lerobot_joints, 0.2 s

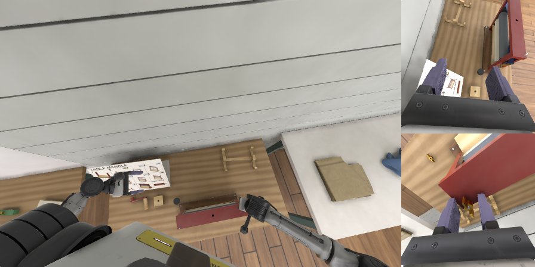R joints 25 51 -89 118 28 -70 73, 223 -218 292, 0 0 -100, -10 100 0, 34. L joints -59 28 17 126 91 -51 92, 145 291 410, 41 -71 -57, -86 -50 0, 70. Torso joints 718. Base. Camera 212 19 1101, 34 13 -93, 35 -94 0
{"right_j1.pos": 25.5, "right_j2.pos": 51.1, "right_j3.pos": -89.0, "right_j4.pos": 118.4, "right_j5.pos": 28.1, "right_j6.pos": -70.0, "right_j7.pos": 73.3, "right_grip.pos": 36, "left_j1.pos": -59.0, "left_j2.pos": 27.8, "left_j3.pos": 17.5, "left_j4.pos": 126.2, "left_j5.pos": 91.3, "left_j6.pos": -51.5, "left_j7.pos": 92.0, "left_grip.pos": 74, "t1.pos": 718.3, "forward.pos": 0.0, "left.pos": 0.0, "turn_left.pos": 0.0}

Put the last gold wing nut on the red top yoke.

{"right_j1.pos": 25.3, "right_j2.pos": 51.2, "right_j3.pos": -88.9, "right_j4.pos": 118.5, "right_j5.pos": 28.0, "right_j6.pos": -70.0, "right_j7.pos": 73.6, "right_grip.pos": 46, "left_j1.pos": -59.0, "left_j2.pos": 27.8, "left_j3.pos": 17.5, "left_j4.pos": 126.2, "left_j5.pos": 91.3, "left_j6.pos": -51.5, "left_j7.pos": 92.0, "left_grip.pos": 74, "t1.pos": 718.3, "forward.pos": 0.0, "left.pos": 0.0, "turn_left.pos": 0.0}
